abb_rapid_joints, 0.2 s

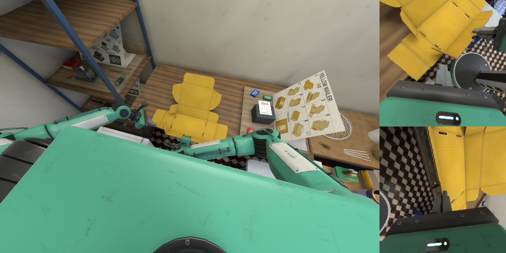R joints 50 0 -115 95 4 -94 26, 410 108 45, 72 0 -70, 70 -2 72, 2. L joints -3 67 -29 114 77 -46 -36, 427 324 107, 23 -51 -83, -86 -51 7, 0. Torso joints 805. Base. Head 15 61. Camera 117 20 777, 46 12 -88, 26 -97 0
T_ROB_R: MoveAbsJ [50.1,-0.5,-115.0,95.1,4.1,-93.8,26.4], vmax, fine, tool0;
T_ROB_R: g_MoveTo 2.4;
T_ROB_L: MoveAbsJ [-3.2,67.0,-28.6,114.2,77.5,-45.7,-35.6], vmax, fine, tool0;
T_ROB_L: g_MoveTo 0.0;
Set_torso [804.6];
Set_base [0.0,0.0,0.0];
Set_head [14.9,61.2];

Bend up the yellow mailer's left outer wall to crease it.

T_ROB_R: MoveAbsJ [50.1,-0.2,-114.8,95.3,4.3,-93.2,26.4], vmax, fine, tool0;
T_ROB_R: g_MoveTo 0.0;
T_ROB_L: MoveAbsJ [-10.0,69.8,-25.6,114.5,79.0,-37.1,-30.5], vmax, fine, tool0;
T_ROB_L: g_MoveTo 0.3;
